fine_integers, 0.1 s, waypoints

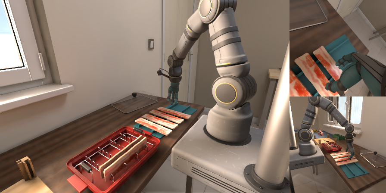R 366 -150 91, -4 54 -84, 6 -84 -54, 51, tips 12 7 105, 18 71 105, 4 72 105. Base. Camera -16 537 410, 60 -73 -34, -78 -62 -3
36647,-15033,9094,-25681,-919,230,5146,1242,740,10469,1808,7118,10533,375,7175,10514,0,0,0

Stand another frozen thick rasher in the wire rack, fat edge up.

35804,-17500,6294,-25349,317,-195,5085,1251,719,10467,1804,7138,10532,379,7188,10513,24,-66,-6
